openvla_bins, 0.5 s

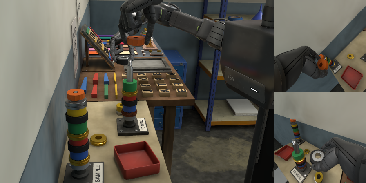R -47 -109 998, 19 96 -20, -93 11 -34, 29, tips 13 11 105, 12 67 105, 5 38 53, -8 35 47, -18 34 43. L -3 -114 657, -3 92 39, 100 3 1, 20, tips 14 -17 105, 13 -61 105, 5 -37 53, -8 -36 47, -18 -35 42. Base. Camera 1346, 3 -92 -39

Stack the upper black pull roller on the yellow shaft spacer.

126 203 163 129 128 128 42 128 128 128 128 128 128 128 128 128 128 128 128 128 128 128 128 128 128 128 128 128 15 128 128 128 128 128 128 128 128 128 128 128 128 128 128 128 128 128 128
